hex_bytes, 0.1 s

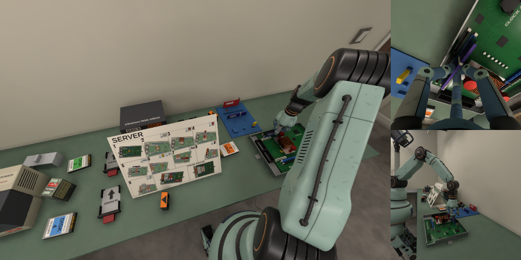R 458 649 494, 0 100 -1, 29 -1 -96, 0, tips 0 -9 144, 4 6 145, -5 6 144. Base. Camera 695, 0 79 61, 100 0 0

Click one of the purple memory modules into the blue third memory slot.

8007FF816800800800A75800800800800800800800800800800800800
